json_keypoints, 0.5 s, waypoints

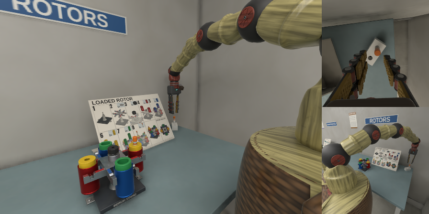R 865 -88 134, 1 1 -100, 19 -98 -1, 36. Base. Camera -45 396 349, 91 -38 -18, -39 -92 -2
{"arm": {"points": [864.4, -88.4, 253.7, 859.9, -60.1, 133.8, 870.3, -115.1, 133.5]}, "base": [0.0, 0.0, 0.000]}

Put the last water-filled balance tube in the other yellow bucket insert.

{"arm": {"points": [871.5, -92.9, 249.3, 867.0, -64.7, 129.4, 877.4, -119.6, 129.1]}, "base": [0.0, 0.1, 0.000]}
